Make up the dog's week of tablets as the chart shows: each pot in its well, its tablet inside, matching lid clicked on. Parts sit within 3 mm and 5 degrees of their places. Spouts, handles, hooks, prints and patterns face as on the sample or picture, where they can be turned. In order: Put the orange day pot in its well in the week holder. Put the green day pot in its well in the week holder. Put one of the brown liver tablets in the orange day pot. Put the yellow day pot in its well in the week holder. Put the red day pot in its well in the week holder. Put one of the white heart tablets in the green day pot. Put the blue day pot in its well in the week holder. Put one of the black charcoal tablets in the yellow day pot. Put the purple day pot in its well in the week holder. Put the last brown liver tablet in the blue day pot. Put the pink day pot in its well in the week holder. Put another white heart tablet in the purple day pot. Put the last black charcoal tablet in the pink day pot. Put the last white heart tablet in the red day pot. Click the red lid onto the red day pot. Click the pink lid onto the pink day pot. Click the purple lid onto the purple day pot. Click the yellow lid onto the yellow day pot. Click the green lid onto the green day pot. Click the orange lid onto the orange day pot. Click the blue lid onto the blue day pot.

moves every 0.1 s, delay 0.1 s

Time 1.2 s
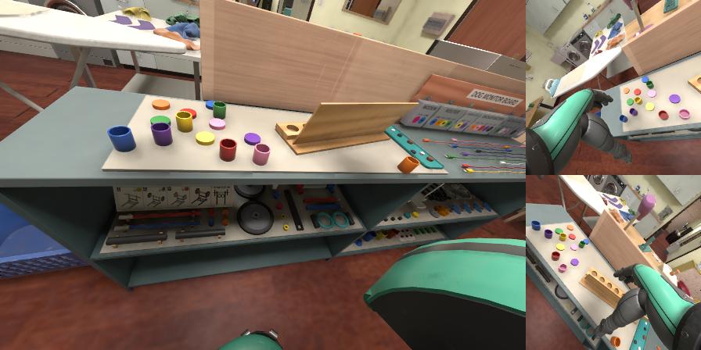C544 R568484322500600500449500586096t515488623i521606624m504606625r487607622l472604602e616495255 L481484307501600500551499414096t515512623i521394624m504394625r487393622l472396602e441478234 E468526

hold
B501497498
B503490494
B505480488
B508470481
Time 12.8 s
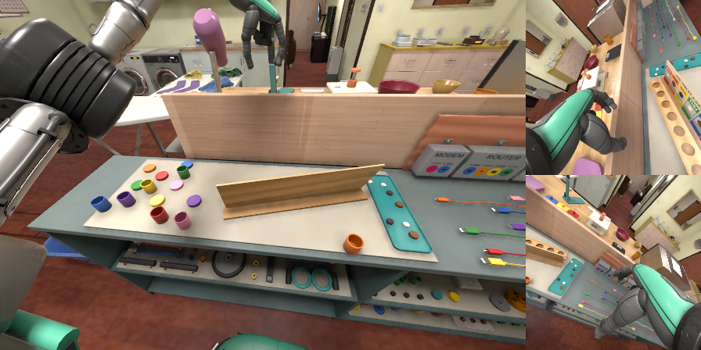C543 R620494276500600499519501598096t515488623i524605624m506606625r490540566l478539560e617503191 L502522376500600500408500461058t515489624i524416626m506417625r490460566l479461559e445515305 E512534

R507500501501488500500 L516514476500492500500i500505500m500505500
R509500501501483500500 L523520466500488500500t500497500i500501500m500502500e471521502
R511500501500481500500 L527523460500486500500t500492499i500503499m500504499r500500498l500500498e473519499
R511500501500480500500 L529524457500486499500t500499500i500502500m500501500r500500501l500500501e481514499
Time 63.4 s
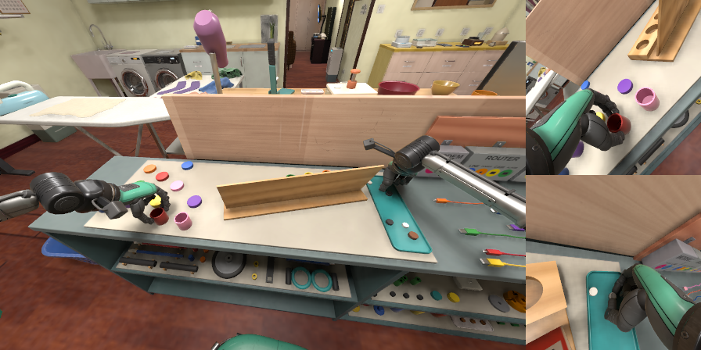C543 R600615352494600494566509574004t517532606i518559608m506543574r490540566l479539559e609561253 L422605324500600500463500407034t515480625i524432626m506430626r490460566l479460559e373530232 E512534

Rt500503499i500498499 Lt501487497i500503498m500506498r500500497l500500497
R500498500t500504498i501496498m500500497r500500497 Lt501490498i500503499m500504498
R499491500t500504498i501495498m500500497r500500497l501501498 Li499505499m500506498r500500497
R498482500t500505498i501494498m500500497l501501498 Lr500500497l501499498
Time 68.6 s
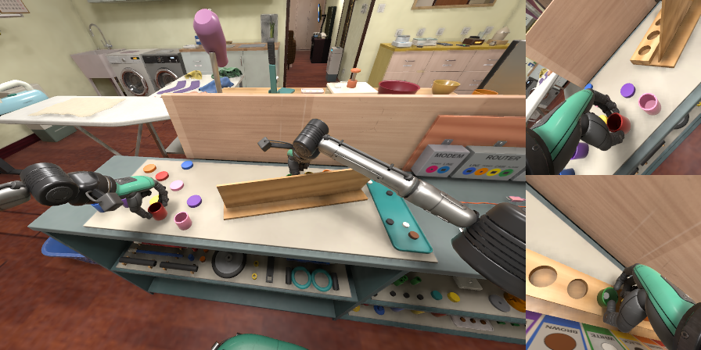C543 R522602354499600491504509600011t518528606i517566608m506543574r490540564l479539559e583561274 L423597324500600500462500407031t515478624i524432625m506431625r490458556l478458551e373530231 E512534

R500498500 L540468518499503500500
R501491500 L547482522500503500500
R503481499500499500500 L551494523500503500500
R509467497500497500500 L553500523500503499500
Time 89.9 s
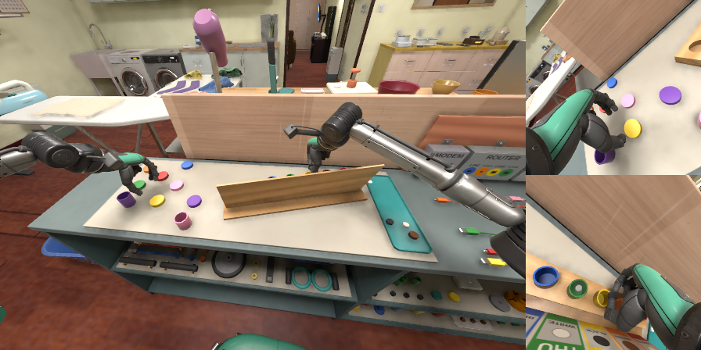C543 R537596355500600492503508600005t518532606i519560608m506545563r490542556l478541551e592557271 L407593342500600500479500402047t515484624i524422626m506423625r490459566l478461559e373531241 E512534

L452500495500499500500
L464500496
L477500498
L489500499
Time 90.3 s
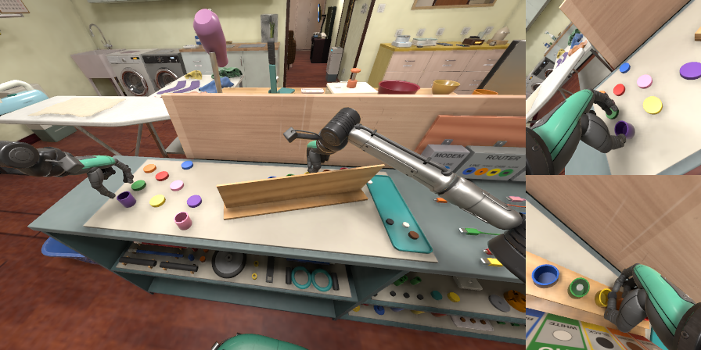C543 R537597355500600491503509600005t518532606i519560608m506545563r490542556l478541551e592558271 L389593340501600500480500402047t515484624i524422626m506423625r490459566l478461559e373531235 E512534

hold
hold
hold
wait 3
R500504500 L500506500
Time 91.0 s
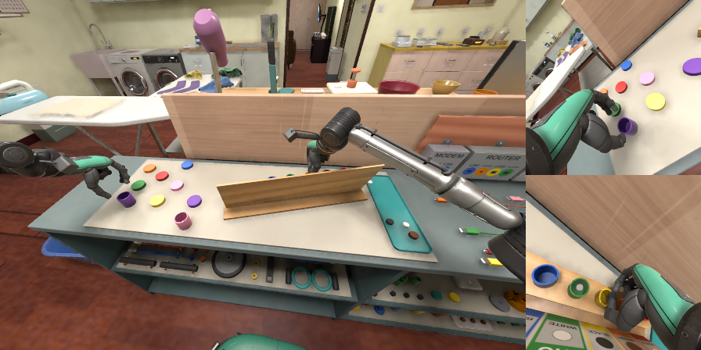C543 R537597355500600491503509600005t518532606i519560608m506545563r490542556l478541551e592558271 L388593340500600500480500402047t515484624i524422626m506423625r490459566l478461559e373531235 E512534

R501508500 L500513499
R501511501 L500521499
R501510501 L500523499t500497500i500503500m500502500
R500508501 L500519499t500495500i500505500m500505500
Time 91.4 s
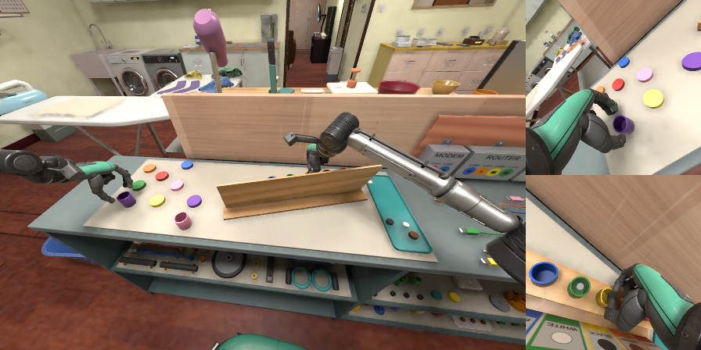C543 R537601356500600491503509600005t518532606i519560608m506545563r490542556l478541551e592559270 L388599340500600500480500402047t515484624i524422626m506423625r490459566l478461559e373531236 E512534

R500505500t500504498i501495497m500500499r500501500l500501500 L500513499500500501500i500505500
Rt500501499i500498499m500500499l500501500 L500506500t499495500i500506500m500504500
Rt500499500i500501500m500500501r500499500l500499500 Lt499496500i500506500m500504500
Rt500498500m500500501r500499500l500499500 Lt500496500i500506500m500504500
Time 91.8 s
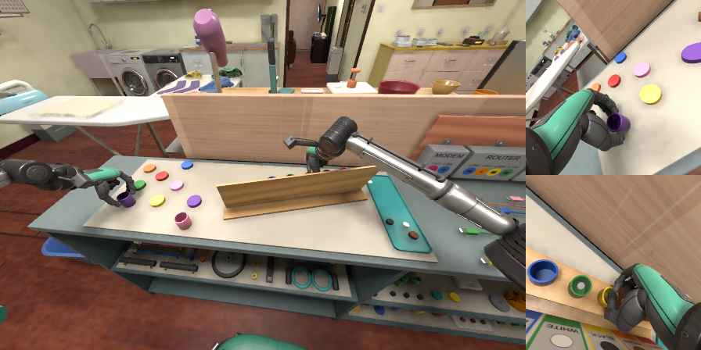C543 R537602356500600491503509600005t518532606i518560608m506545563r490542556l478542551e592560270 L388604340500600500480500402036t515479624i524429626m506428625r490459566l478461559e373531237 E512534

Rt500497500i500502500 Lt500501500i500501500m500504500
Rt499495500i499506500m500499502r500500502l501500502 Lt500498499i500502499m501500500
Ri499506500m500499506r500501504l501498503 Lt501493499i500504499m500501500
Rm500500506r500499505l501499505 Lt501488498i499506499m500503499r500500497l501500497
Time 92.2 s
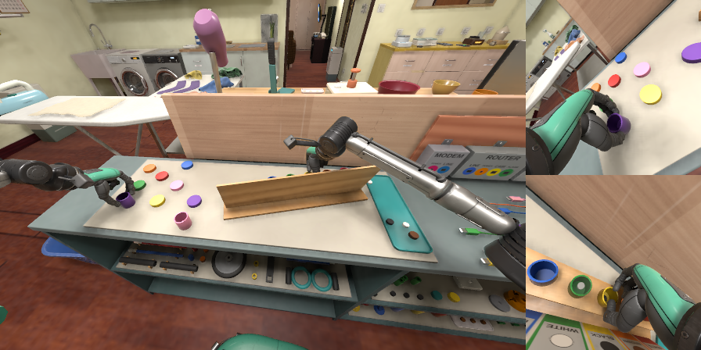C543 R537602356500600491503509600011t518528606i518564608m506544565r490541557l478541552e592560270 L388604340499600500480500402034t515479624i524431625m507430625r490459566l478461559e373531237 E512534

Rm500500506l500499503 Lt501488498
Rm500500505r500500502 Li499507498m500505498r500500497
Rr500500502l500500502 Lr500500497l501500498
Rr500500502 Lt501489498l501499498
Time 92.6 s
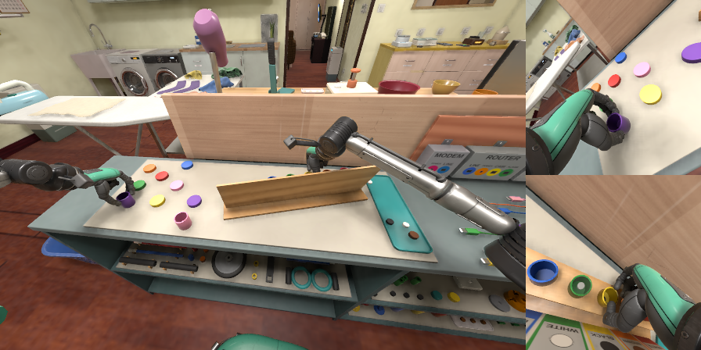C543 R537602356500600491503509600013t517527606i518567608m506544573r490541562l478539556e592560270 L388604340499600500480500402032t515477624i524432626m506430625r490459562l479461556e373531237 E512534

Rm500500501r500500502 L500498500r500500497l500500498
Rr500500502l501500502 L501491500t501488498r500500497l500500498
R500499500t500499500i500501500r500500502 L504482500l500500498
R500491499 L511468501i499507499r500499497l500499498
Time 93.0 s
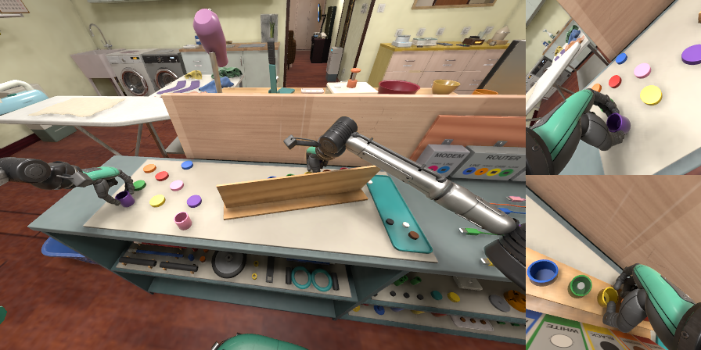C543 R537602356500600491503509600014t517527606i518567608m506544574r490541564l479539559e592560270 L388602340499600500480500402031t515478624i524432625m506431625r490460559l479460554e373531237 E512534

R501480499r500500501 L519459502
R502464498501498500500 L531459503500500499500e500501501
R503451497501497500500 L541467504r499499499l500499499e500504508
R505444496501496500500 L550481505e500505514
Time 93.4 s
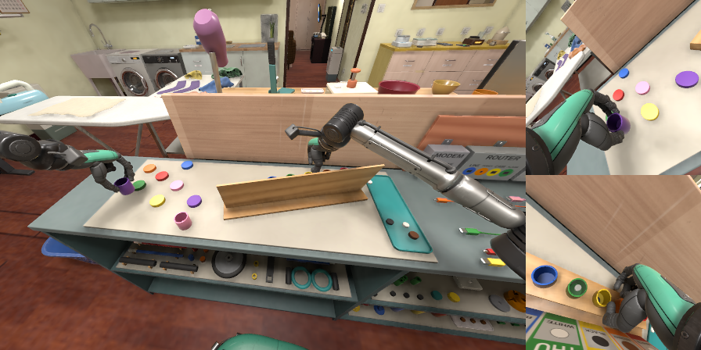C543 R537592355500600492502508600015t517526606i518568608m506544574r490541566l479539559e592558271 L397587341500600500480500402031t515477624i524432626m506431625r490459557l479459552e373530235 E512534

R508444493501496500500 L554493506
R518452485501495500500 L556500506
R529462476501495500500 L557500506
R539478468500495500500e536493471 L557500505
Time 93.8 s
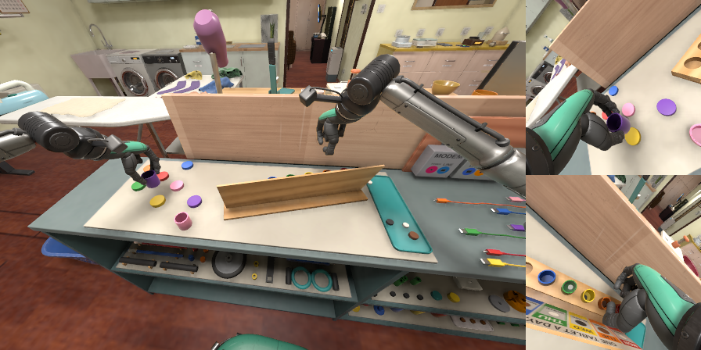C543 R543572351501600494495506600015t517526606i518568608m506544574r490541566l479539559e597550270 L419585343500600500480500402031t515477624i524432626m506431625r490458556l478459551e373532243 E512534

R544490464500495501500e540497462 L557500504
R546499463500495501500 L556501505
R546501462501496500500 L557501505
R545502462501496500500 L557501505
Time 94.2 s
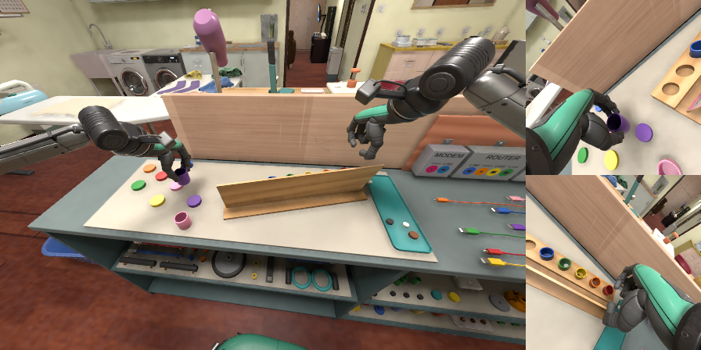C543 R560567337500600495489505599015t517526606i518568608m506544574r490541566l479539559e612548256 L441585345500600500480500402031t515477624i524432626m506431625r490458556l478459551e376536257 E512534

R545502462500496500500 L556500505
R546501462500496500500 L556500505e526508543
R546501462500496500500 L556501505e530506542
R545504463500495500500 L556502505
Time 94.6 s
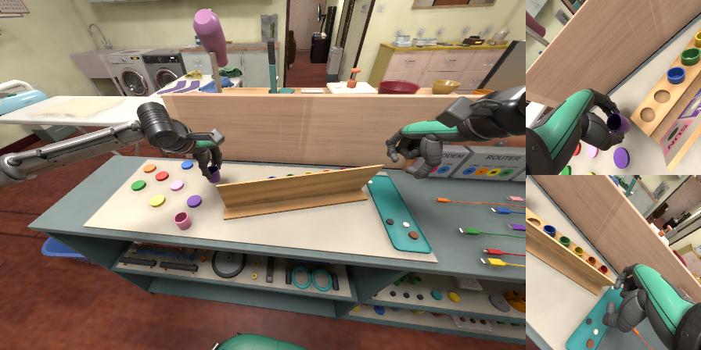C543 R578568322501600497483503599015t517526606i518568608m506544574r490541566l479539559e623547233 L464585347500600500480499402031t515477624i524432626m506431625r490458556l478459551e385541275 E512534

R543510464500495500500 L554505504
R537524470501495501500 L547511504
R528538477501495501500 L538517503
R516550487501495500500 L525518502501501500500
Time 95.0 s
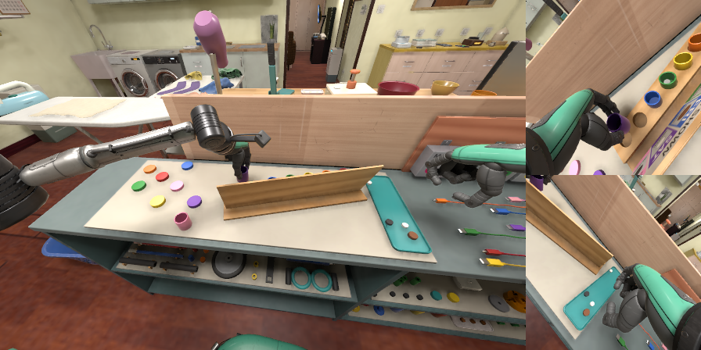C543 R594575308500600499476501597015t517526606i518568608m506544574r490541566l479539559e627537208 L485589349500600499480499402031t515477624i524432626m506431625r490458556l478459551e399545290 E512534

R507554494501496500500 L514514501
R502553498501496500500 L505507500
R501546499500497500500 L501502500
R500534500500498500500
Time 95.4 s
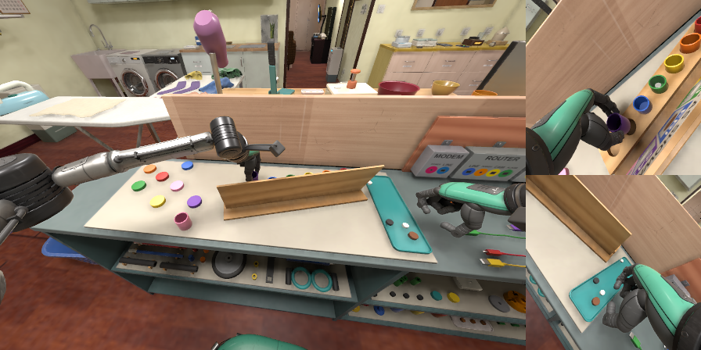C543 R598596306500600500470500596015t517526606i518568608m506544574r490541566l479539559e627534202 L490593349500600500479500402031t515477624i524432626m506431625r490458556l478459551e405548294 E512534

R500522500 L500500500
R500510500
hold
hold
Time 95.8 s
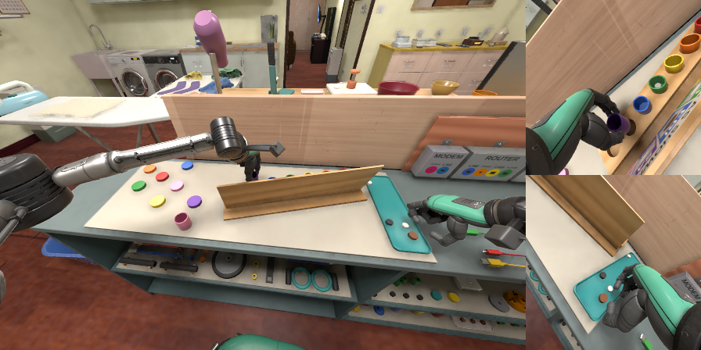C543 R597604306500600500469500595015t517526606i518568608m506544574r490541566l479539559e627537204 L490594349500600500479500402031t515477624i524432626m506431625r490458556l478459551e405548294 E512534

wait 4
R500501498500502500500 L501501499500499502500t502487497r500499499
R500502497501506500500 L503504499500499505500
R500504495500511500500 L505507499501500508500e512498509
R499506494500515500500 L505508499501500509500
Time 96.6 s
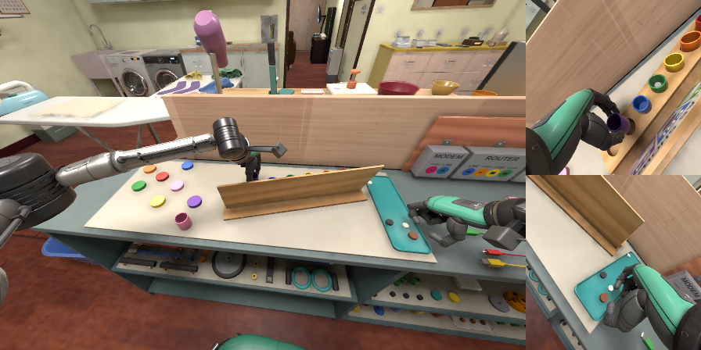C543 R598605305500600500473500596015t517526606i518568608m506544574r490541566l479539559e627536203 L491594349497600500480499402031t515477624i524432626m506431625r490457556l478459551e407548295 E512534

R499507493500518500500 L505508498501500509500
R499506492500519500500 L504506498501500507500
R499506492500518500500 L502506499501500504500
R498506493500516500500 L501505499
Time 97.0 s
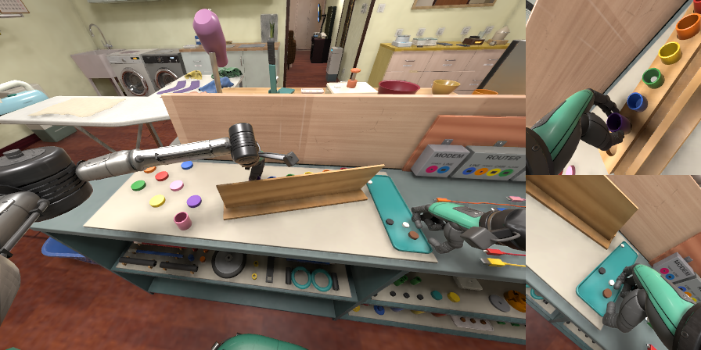C543 R597607302500600500496500600015t517526606i518568608m506544574r490541566l479539559e627534201 L492597348485599502480499402031t515477624i524432626m506430625r490457556l478459551e412547298 E512534

R499510496500510500500 L502505499
R499514499500505500500 L503504499500500499500
R500513500 L500505500499500494500
R500507500 L495505501498500489500
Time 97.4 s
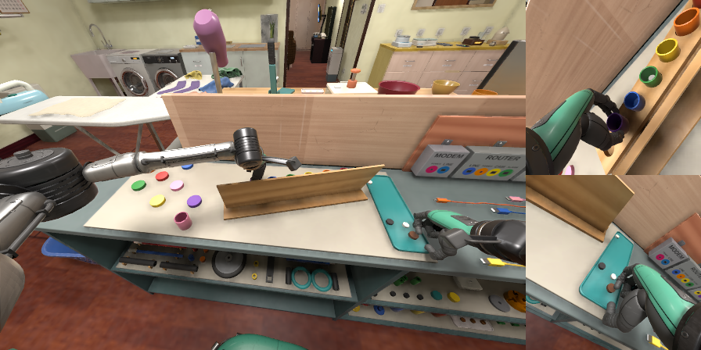C543 R597611301500600500511500599015t517526606i518568608m506544574r490541566l479539559e627535202 L493599348484599502480499402031t515477624i524432626m506430625r490457556l478459551e413548299 E512534

R496502503 L491505501497500487500
R491501506i499501500 L492505501497500488500
R488501508 L495504501498500492500
R488501509
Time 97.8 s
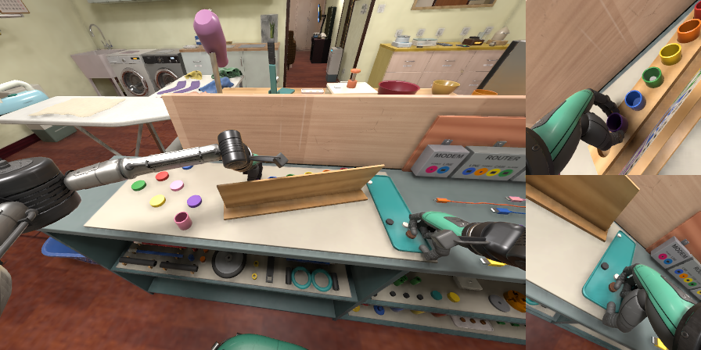C543 R595613302500600500512500599015t517526606i518567607m506544574r490541566l479539559e627538204 L491601349500600498480498402031t515477624i524431626m506430625r490457556l478459551e406550294 E512534

R489500509
R490499508
R494492505
R497485504500501500500
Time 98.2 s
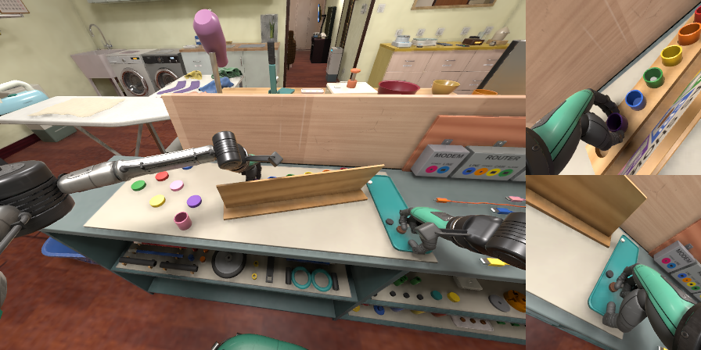C543 R591613305500600500512500599015t517526606i517568607m506544574r490541566l479539559e627543208 L491602349503600498480498402031t515477624i524431626m506430625r490457556l478459551e405550293 E512534

R500483505498507501500
R500486508496513501500
R501488510495516501500e499510519
R501490510495515501500
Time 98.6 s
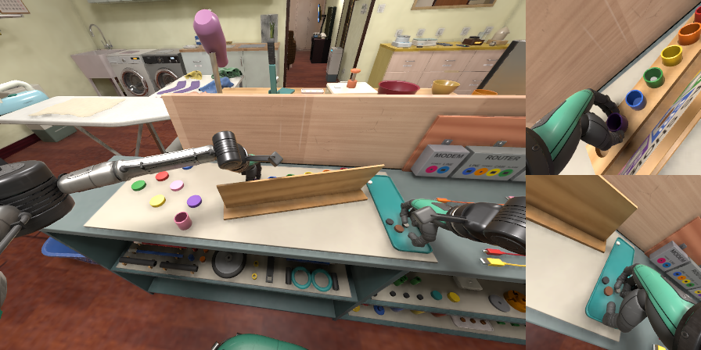C543 R590607308499600497521503598015t517526606i517569608m506544574r490541566l479539559e627544211 L491602349503600498480498402031t515477624i524431626m506430625r490457556l478459551e405550293 E512534

R501492508497511501500
R500496504498507501500
R500498502499503500500
hold
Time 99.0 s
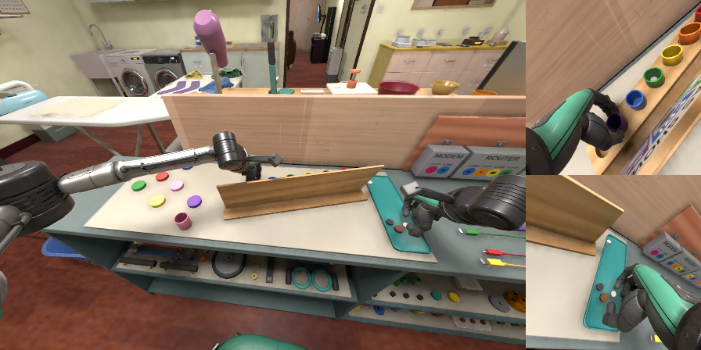C543 R590604311497600493536508593015t517526606i517569608m506544574r490541566l479539559e626547217 L491602349503600498480498402031t515477624i524431626m506430625r490457556l478459551e405550293 E512534

hold
Lt501488498i499508498
hold
hold
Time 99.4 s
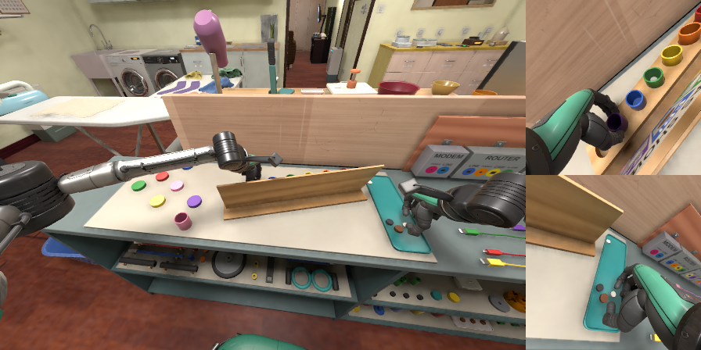C543 R590604311497600492537508593015t517526606i517569608m506544574r490541566l479539559e626548218 L491602349503600498480498402031t515477624i524431626m506430625r490457556l478459551e405550293 E512534

hold
R500506500 L500499500500501500500t500494499i499504499m500502500
R500513500 L500499500500502500500t500500499i500499500m500500501
R500520499 L500499500501502500500t500501500m500499500
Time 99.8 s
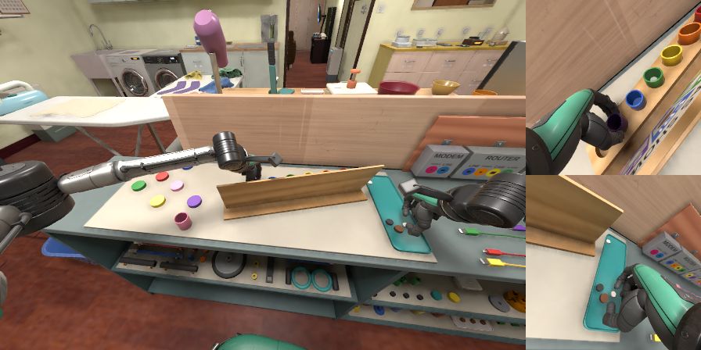C543 R590605311497600492537508593015t517526606i517569608m506544574r490541566l479539559e626548218 L491602349503600498479498402032t515477625i524432626m506430625r490457556l478459551e405550293 E512534

R500522499t500503500i500497500 Lt500501500i500498500m500498499
R500519499t500505500i500495500 L500499499t500502500i500498500m500498499
R500512500 L500496499t501500500i500499500m500499500
R500506500i500495500 L500489500t500505500i500494500m500495500r500501501l500501501
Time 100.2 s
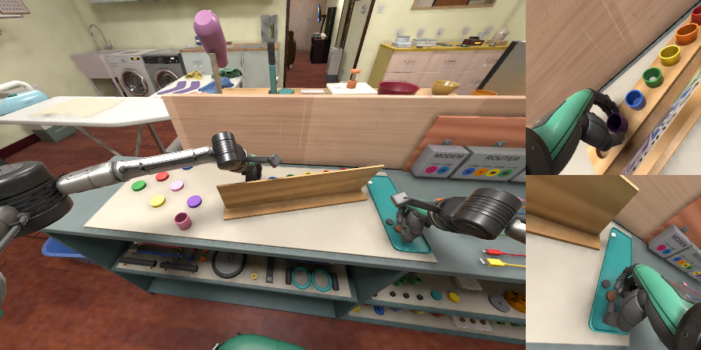C543 R590613311497600492537509593012t517528606i517566608m506544574r490541566l479539559e626550218 L491602349503600499478499403036t515479624i524429626m506428625r490457556l478459551e404550293 E512534

Ri500495500 L499481500500501500500i500493499m500495500r500501502l501502503
Rt500501500i500495500 L494475497500506500500r500502506l501502506
Rt500499499i500499499 L489471493500511500500r500501504l500500504
Rt501502498i501498498m500500498r500500499l500500499 L484471490500516501500l500500502
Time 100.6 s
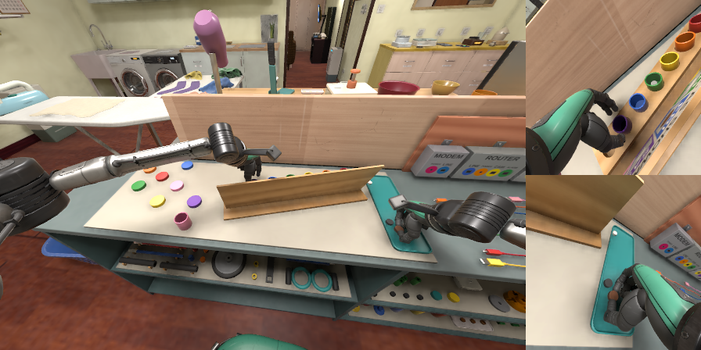C543 R590615311497600492537508593007t517530607i518561608m506544574r490541566l479539559e626551218 L490595348503600499475499403046t515484624i524423625m506423625r490459559l479460554e403548292 E512534

Rt501505498i501496497m500500497r500500497l500500497 L481472489500518501500m500499501r500500502l500500502
Rm500500497 L477476486500520500500
R500498500t500505498i501493497m500500497r500500497 L472479483500519500500r500500502
R500490500t500505498m500500497r500500497l501501498 L462486478500516500500r500500502l500500502
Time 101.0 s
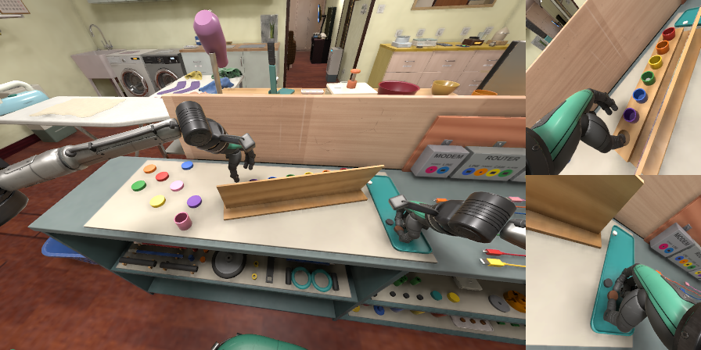C543 R590615311497600492537508593007t518531606i518562607m507544571r490541563l479539557e626551218 L482584344501600499452499412048t515484624i524422625m506422625r490459562l478461557e393543285 E512534

R499479500m500500497l501501498 L455492473501514500500r500500502
R498463500m500500497r500500497l501501498 L450499470500512500500r500500502l501500501
R497450500500499500500t500506497m500500497l500500498 L450503469500511500500r500500502l501500501
R497442501500498500500m500500497r500501497l500500498 L451509470500511501500
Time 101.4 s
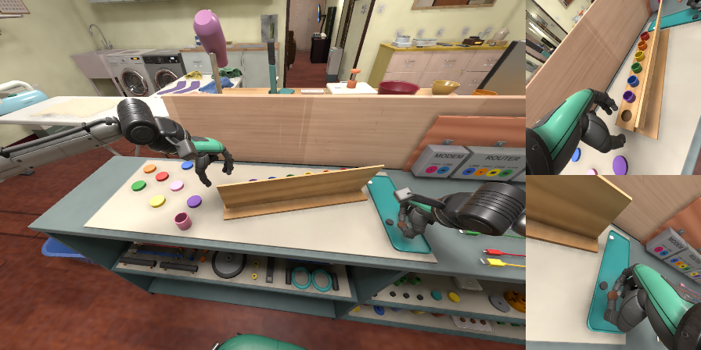C543 R590607311497600492537508593007t518531607i518561608m507544568r490541560l479540555e626549217 L466581333501600500435500424048t515484624i524422625m506422626r490459565l478461559e380538267 E512534

R497440502499498500500 L453516472500511501500
R496440502499498500500i501493497m500501497r500501498l500501498 L460524476499509501500e491490455
R494442503499498500500 L468528481499507500500e496495467
R484447508500498500500e496497528 L479523487500505500500
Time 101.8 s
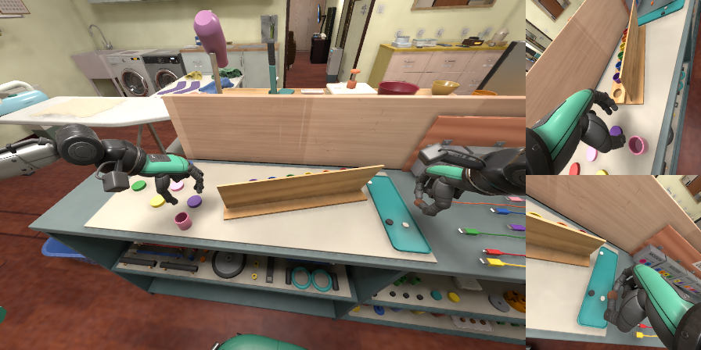C543 R589583311497600492535508593007t518531606i518562608m507544564r490541557l479541552e626545220 L447587322500600500424500434048t515484624i524422625m506422626r490459566l479461560e373532245 E512534

R472455513500498500500t500505497r499501499l500501499 L486517492
R460470519500498500500
R451486523499498500500 L498503499
R447496526500498500500
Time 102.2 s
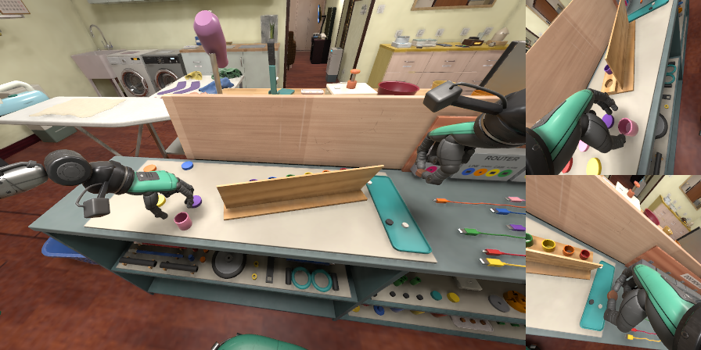C543 R579565316497600492532508594007t518531606i518562608m507545563r490542556l478542551e623545235 L441594319500600501422500438048t515484624i524422625m506422626r490459566l479461560e373531238 E512534

R446500526500498500500
R446501525500498500500e468501547
R446501525e466498543
R446501525501498501500e463497540 L500500500
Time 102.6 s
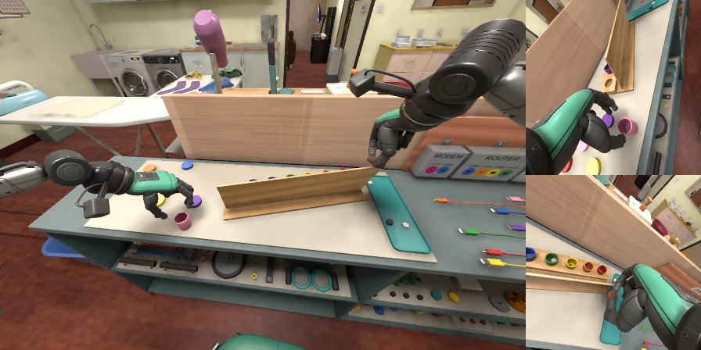C543 R557564326498600491529509595007t518531606i518562608m507545563r490542556l478542551e611548257 L441594318500600500422500438048t515484624i524422625m506422626r490459566l479461560e373531238 E512534

R446501525e461497536
R446501525501498500500
R446500525500498500500 L500499500500501500500
R447501525500498500500
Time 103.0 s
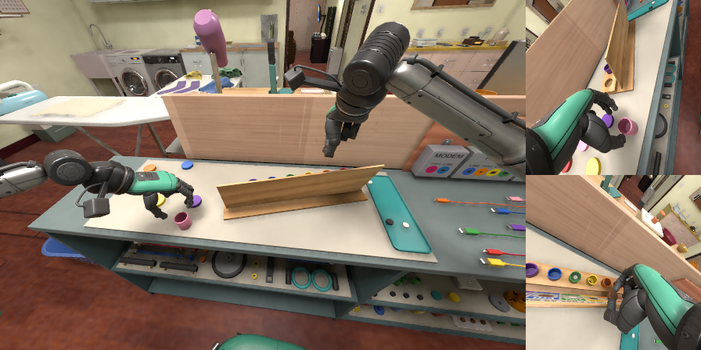C543 R535564337498600491527509596007t518531606i518562608m507545563r490542556l478542551e595546272 L441594318500600500422500438048t515484624i524422625m506422626r490459566l479461560e373531238 E512534

R448504525501498501500e455491522
R451515523501498501500e463489516
R459529520501498500500e469496511
R473544513501498500500e481511504
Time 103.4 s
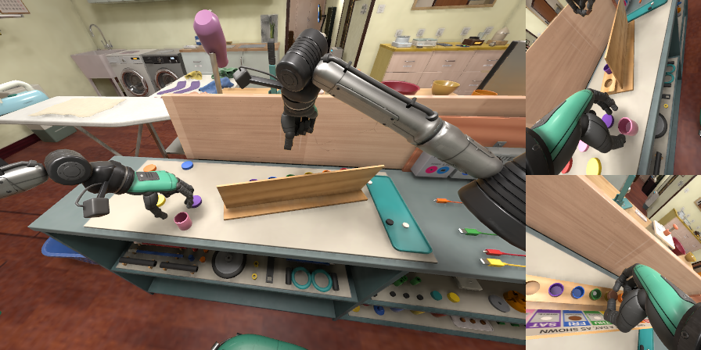C543 R514567347498600491524509597007t518531606i518562608m507545563r490542556l478542551e577542282 L441594319500600500421500439048t515484624i524422625m506422626r490459566l479461560e373531238 E512534

R487553507501498501500e494522498
R497554503
R500549501501499501500
R500536500
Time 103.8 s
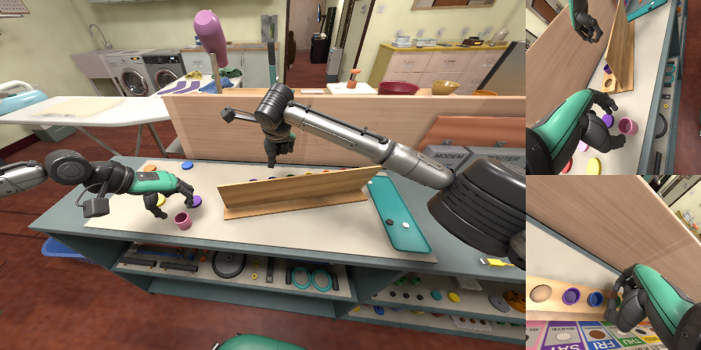C543 R506586351499600491522509597007t518531606i518562608m507545563r490542556l478542551e572549282 L441594319500600500421500439048t515484624i524422625m506422626r490459566l479461560e373531238 E512534

R500524499500499500500
R501511500
hold
hold
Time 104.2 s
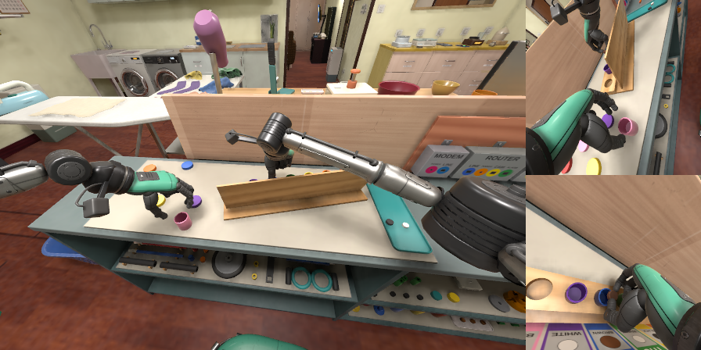C543 R506597351498600491521509597007t518531606i518562608m507545563r490542556l478542551e572554281 L441594319500600500421500439048t515484624i524422625m506422626r490459566l479461560e373531238 E512534

hold
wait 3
R500503500
R500508500
R500511501
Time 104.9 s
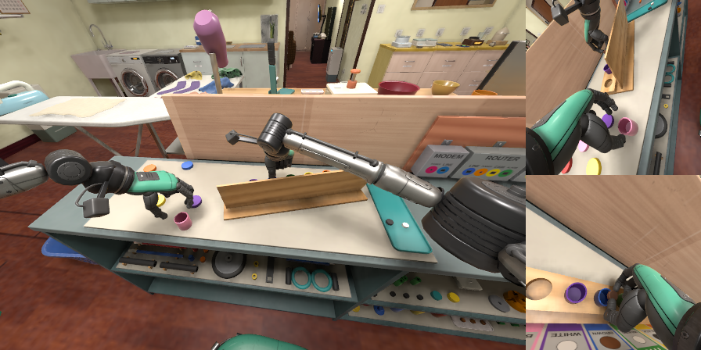C543 R506598351498600492521509597007t518531606i518562608m507545563r490542556l478542551e572554281 L441594319500600500421500439048t515484624i524422625m506422626r490459566l479461560e373531238 E512534

R500511501
R499508500
R499505500t499504498i501494498r500501500 L500501500
Rt500501499i501498499r500501500 L500506499
